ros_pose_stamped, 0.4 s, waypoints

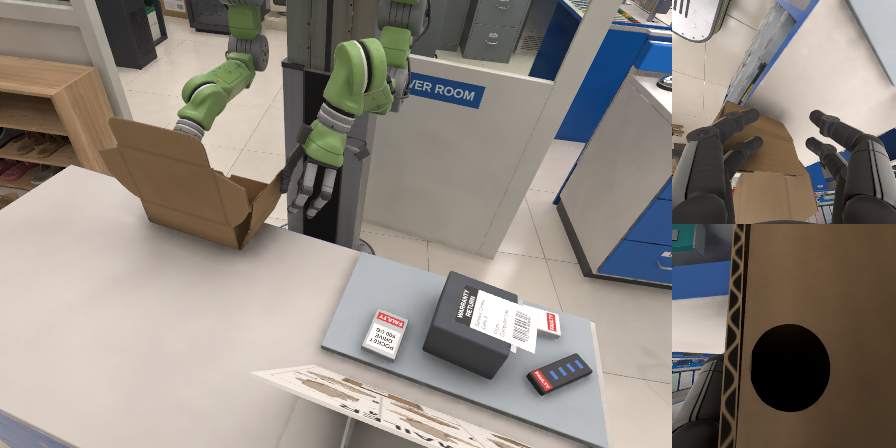R 483 -159 38, 84 0 -54, 3 100 5, 3, tips 18 -14 144, 18 5 145, -18 5 145, -18 -13 145. L 437 136 110, 36 -27 -89, 78 61 13, 55, tips 18 36 146, 18 -35 147, -18 -33 146, -18 35 147. Base. Camera 950 368 573, -70 -21 -68, -34 94 6
right_pose: {position: {x: 0.4832, y: -0.1591, z: 0.0379}, orientation: {x: 0.027, y: 0.877, z: 0.015, w: 0.479}}
right_gripper: {position: 0.0029}
right_thumb: {thumb_x: 0.0181, thumb_y: -0.0139, thumb_z: 0.1444}
right_index: {index_x: 0.0184, index_y: 0.0049, index_z: 0.1446}
right_middle: {middle_x: -0.0184, middle_y: 0.0054, middle_z: 0.1449}
right_ring: {ring_x: -0.0184, ring_y: -0.0133, ring_z: 0.1451}
left_pose: {position: {x: 0.4368, y: 0.1357, z: 0.1098}, orientation: {x: 0.442, y: 0.867, z: -0.042, w: 0.228}}
left_gripper: {position: 0.0552}
left_thumb: {thumb_x: 0.0181, thumb_y: 0.0359, thumb_z: 0.1465}
left_index: {index_x: 0.0184, index_y: -0.0354, index_z: 0.1468}
left_middle: {middle_x: -0.0184, middle_y: -0.0329, middle_z: 0.1463}
left_ring: {ring_x: -0.0184, ring_y: 0.0349, ring_z: 0.1465}
base: {forward: 0.0000, left: 0.0000, turn_left: 0.000}

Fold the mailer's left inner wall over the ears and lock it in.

right_pose: {position: {x: 0.4828, y: -0.1586, z: 0.0319}, orientation: {x: 0.025, y: 0.876, z: 0.017, w: 0.482}}
right_gripper: {position: 0.0000}
right_thumb: {thumb_x: 0.0182, thumb_y: 0.0089, thumb_z: 0.1321}
right_index: {index_x: 0.0174, index_y: -0.0221, index_z: 0.1296}
right_middle: {middle_x: -0.0194, middle_y: -0.0327, middle_z: 0.1145}
right_ring: {ring_x: -0.0189, ring_y: 0.0244, ring_z: 0.1207}
left_pose: {position: {x: 0.4406, y: 0.1104, z: 0.1048}, orientation: {x: 0.271, y: 0.931, z: -0.171, w: 0.173}}
left_gripper: {position: 0.0553}
left_thumb: {thumb_x: 0.0179, thumb_y: 0.0356, thumb_z: 0.1467}
left_index: {index_x: 0.0184, index_y: -0.0358, index_z: 0.1468}
left_middle: {middle_x: -0.0184, middle_y: -0.0349, middle_z: 0.1463}
left_ring: {ring_x: -0.0184, ring_y: 0.0353, ring_z: 0.1465}
base: {forward: -0.0001, left: 0.0002, turn_left: 0.000}
